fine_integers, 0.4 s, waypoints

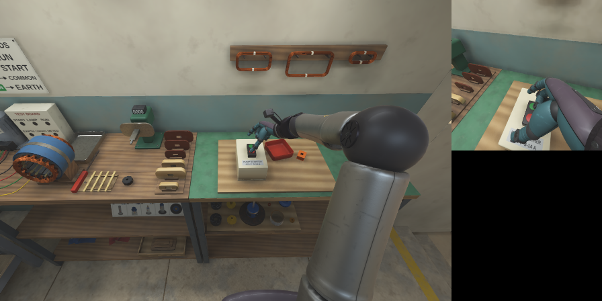R 656 89 185, -5 58 -81, 100 7 -2, 59, tips 15 -4 124, 16 97 126, 6 44 74, -10 40 66, -22 39 60. Camera 26 158 730, 72 4 -69, 6 -100 0
65645,8932,18523,-17908,-19120,-5608,5946,1521,-397,12447,1553,9725,12551,592,4373,7433,-985,3989,6642,-2157,3897,5978

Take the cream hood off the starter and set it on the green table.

68175,7991,14539,-17839,-19173,-5775,5932,1530,-435,12442,1557,9743,12548,594,4374,7444,-987,3993,6658,-2142,3896,5981
